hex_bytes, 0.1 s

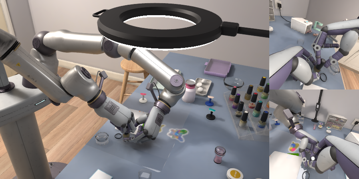R -31 570 664, 15 93 33, 85 5 -53, 9, tips 17 36 136, 23 63 138, 5 61 137, -11 28 72. L -23 620 667, -79 61 6, -6 -16 98, 1, tips 17 -33 136, 24 -68 137, 6 -31 79, -11 -28 71. Camera 641, 0 53 85, 100 0 0

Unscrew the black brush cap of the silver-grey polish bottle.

8017FF800800800800FFF7F27B583880082781A800815816800800800800801800800800800FFF800800800800800800800800800800800800
